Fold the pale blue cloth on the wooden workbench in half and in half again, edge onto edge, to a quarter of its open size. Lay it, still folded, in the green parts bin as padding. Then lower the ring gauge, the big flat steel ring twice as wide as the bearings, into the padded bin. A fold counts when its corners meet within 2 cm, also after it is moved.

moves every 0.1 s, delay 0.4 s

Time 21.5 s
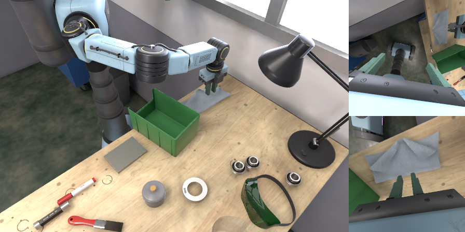C549 R539684443501600501582499558022e483612396 L491605503501600500515500401110e456564567

R494525502499500500540
R494529503499500500540
R496527502500500500540
R498522502500500500534
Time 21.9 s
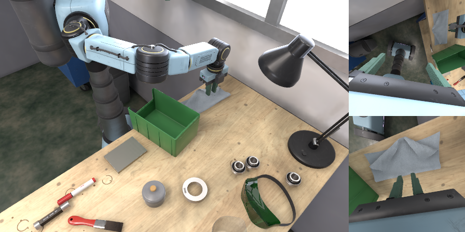C549 R539685442500600501581499559023e483612396 L491605503501600500515500401110e456564567

R498515502
R496507505
R493502509
R492499511
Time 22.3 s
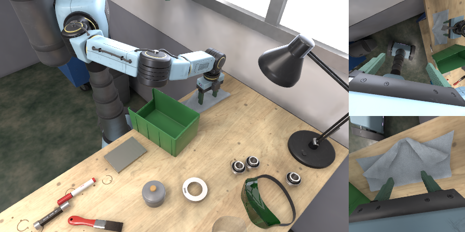C549 R537697444500600500581500559080e484617397 L491605503501600500515500401110e456564567

R492499512
R493499511e502494504
R494499509e501495502
R496499505
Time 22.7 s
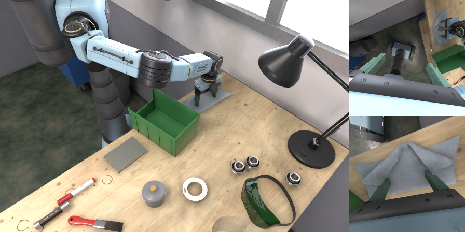C549 R535700446500600500581500559092e484619398 L491605503501600500515500401110e456564567

R498500502500500500500
hold
hold
R501499506499500501500
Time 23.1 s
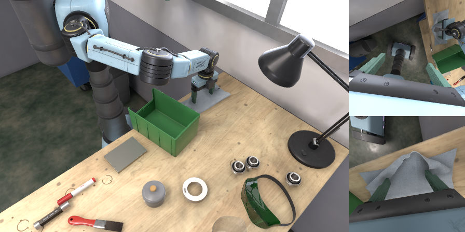C549 R532699451500600500581500559092e485617399 L491605503501600500515500401110e456564567

R501497511498500503500
R501495515498500504500
R501494515497500504500
R501493516497500503500
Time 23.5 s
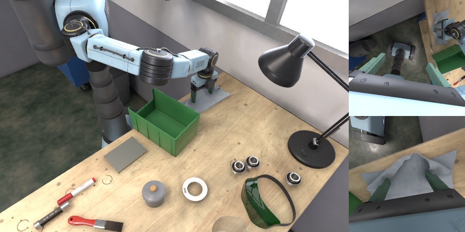C549 R532699451500600500581500559092e485617399 L491605503501600500515500401110e456564567

R501492517498500503500
R500493519
R499494521
R497492521
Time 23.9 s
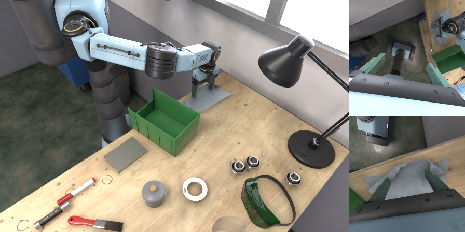C549 R532697457495600496581507559092e489617406 L491605503501600500515500401110e456564567

R497490517501500499500
R500485502503500496500
R506483485505500493500
R513489469506500492500
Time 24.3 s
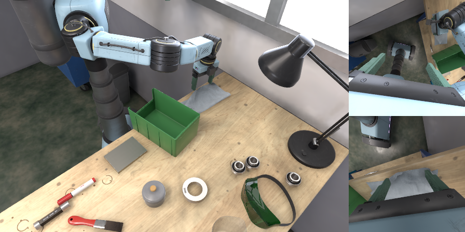C549 R532694466492600494581510558092e492616414 L491605503501600500515500401110e456564567

R517498461506500492500e483499465
R515502466505500493500e485500472
R511502476503500495500
R506500489
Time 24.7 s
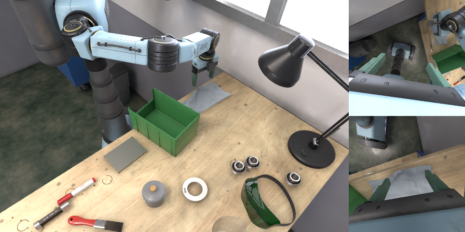C549 R533688465499600499581501559092e490613410 L491605503501600500515500401110e456564567

hold
R500500500500500500500
R500500500
R500501500
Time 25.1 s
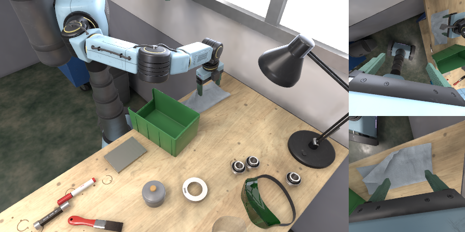C549 R539688452509599506580490559092e484613398 L491605503501600500515500401110e456564567

R500509502
R500517503
R500520504501500500500
R500519504
R499514502
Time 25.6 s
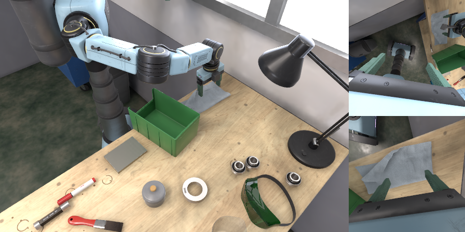C549 R539688452509599506580489559092e484613397 L491605503501600500515500401110e456564567

R498509501
R494505501
R489502500
R487499499
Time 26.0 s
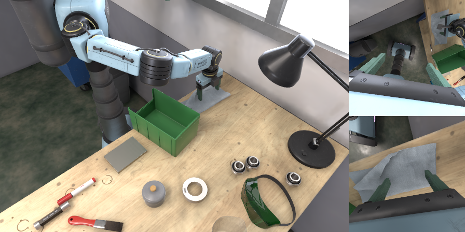C549 R539697453508599507580489559092e485617399 L491605503501600500515500401110e456564567

R487499499
R487499499
R486498499
R485496499
